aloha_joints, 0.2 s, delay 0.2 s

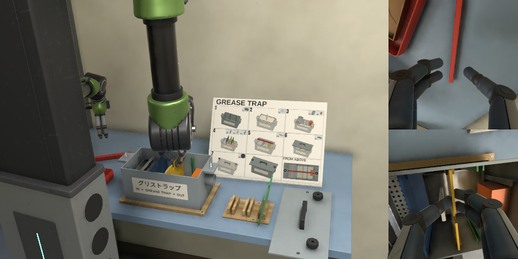R joints -24 -5 91 30 -73 102, 412 -41 125, 10 -14 -99, 8 -99 14, 0, tips 0 -8 144, 12 7 146, -12 7 146. L joints 14 8 76 -15 -51 -153, 536 356 122, -7 -5 -100, 81 57 -9, 32, tips 0 25 146, 12 -24 146, -12 -24 147. Torso joints 831. Base. Camera -701 -666 831, 82 40 -42, 41 -91 -6
[0.250, 0.141, 1.320, -0.268, -0.897, -2.672, 0.26, 0.000, 0.025, 0.146, 0.012, -0.024, 0.146, -0.012, -0.024, 0.147, -0.421, -0.092, 1.596, 0.518, -1.268, 1.773, 0.00, 0.000, -0.008, 0.144, 0.012, 0.007, 0.146, -0.012, 0.007, 0.146, 0.831, 0.000, 0.000, 0.000]

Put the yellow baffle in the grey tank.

[0.335, 0.156, 1.087, -0.254, -0.657, -2.716, 0.26, 0.000, 0.025, 0.146, 0.012, -0.024, 0.146, -0.012, -0.024, 0.146, -0.418, -0.095, 1.610, 0.516, -1.279, 1.777, 0.06, 0.000, -0.013, 0.145, 0.012, 0.013, 0.146, -0.012, 0.013, 0.147, 0.831, 0.000, 0.000, 0.000]
